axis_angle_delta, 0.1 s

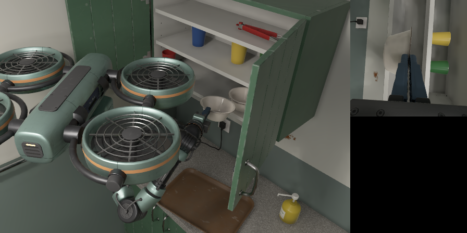R 226 -408 610, 97 -22 -12, 10 -10 99, 3. Camera -838 -437 1320, 81 12 -57, 16 -99 2

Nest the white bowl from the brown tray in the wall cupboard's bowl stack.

position: 1.3 -1.4 2.8; rotation: -0.71 -0.70 0.00 5.9; gripper: 0.0
